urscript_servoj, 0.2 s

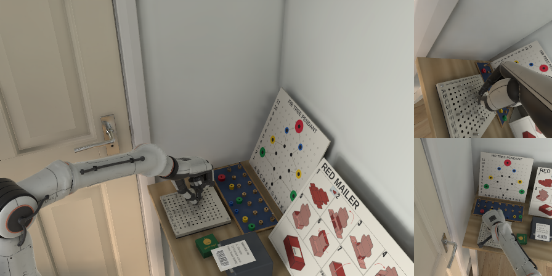R joints 3 -1 114 -25 28 -3, 644 -57 47, 10 -24 -97, 100 5 9, 0, tips 21 55 176, 23 77 178, 9 63 92, -14 59 82, -31 58 74. Torso joints 278. Base. Camera -246 -789 1169, 63 48 -61, 60 -80 -2
servoj([0.0535, -0.0098, 1.9941, -0.4375, 0.4806, -0.0580])
rq_move(255)
set_thumb([0.021, 0.055, 0.176])
set_index([0.023, 0.077, 0.178])
set_middle([0.009, 0.063, 0.092])
set_ring([-0.014, 0.059, 0.082])
set_little([-0.031, 0.058, 0.074])
set_torso([0.278])
set_base([0.000, 0.000, 0.0000])

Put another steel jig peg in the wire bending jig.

servoj([0.0546, -0.0078, 1.9994, -0.4395, 0.4705, -0.0511])
set_thumb([0.022, 0.061, 0.175])
set_index([0.024, 0.072, 0.177])
set_middle([0.009, 0.063, 0.091])
set_ring([-0.015, 0.060, 0.082])
set_little([-0.030, 0.058, 0.075])
